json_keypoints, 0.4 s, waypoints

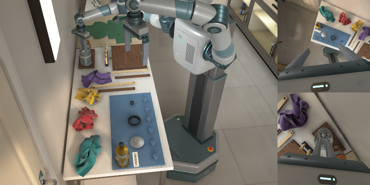R 473 -773 150, 0 0 -100, 27 -96 0, 18. L 584 141 647, 0 0 -100, 0 -100 0, 128. Base. Camera 1169 1035 1377, -41 -62 -67, -83 56 -1
{"right": {"points": [472.7, -772.8, 270.0, 467.8, -754.2, 150.1, 478.3, -791.0, 150.0]}, "left": {"points": [584.3, 140.7, 767.1, 584.0, 66.9, 647.0, 584.0, 214.9, 647.2]}, "base": [0.0, 0.0, 0.000]}

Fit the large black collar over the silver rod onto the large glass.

{"right": {"points": [472.8, -772.6, 290.0, 467.7, -754.2, 170.0, 478.4, -790.9, 170.1]}, "left": {"points": [583.4, 141.3, 767.5, 583.3, 67.3, 647.5, 583.4, 215.3, 647.5]}, "base": [-0.2, -0.4, 0.000]}
